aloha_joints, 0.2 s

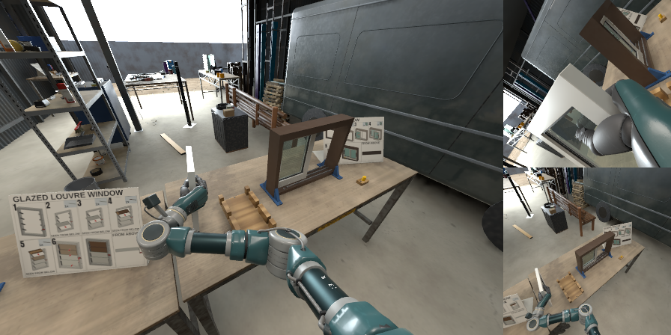R joints 58 -3 -79 87 144 107 -10, 617 127 263, 97 23 -2, 23 -97 0, 0, tips 15 40 124, 21 53 125, 6 51 125, -12 49 121, -26 48 109. Torso joints 651. Base. Head -8 35. Camera 142 -13 629, 81 -12 -58, -14 -99 0
[1.008, -0.045, -1.381, 1.518, 2.522, 1.871, -0.171, 0.00, 0.015, 0.040, 0.124, 0.021, 0.053, 0.125, 0.006, 0.051, 0.125, -0.012, 0.049, 0.121, -0.026, 0.048, 0.109, 0.651, 0.000, 0.000, 0.000, -0.141, 0.610]

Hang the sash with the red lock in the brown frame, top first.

[1.008, -0.046, -1.379, 1.517, 2.515, 1.869, -0.163, 0.00, 0.021, 0.081, 0.099, 0.019, 0.032, 0.114, 0.005, 0.038, 0.118, -0.012, 0.046, 0.119, -0.026, 0.048, 0.108, 0.651, 0.000, 0.000, 0.000, -0.140, 0.611]
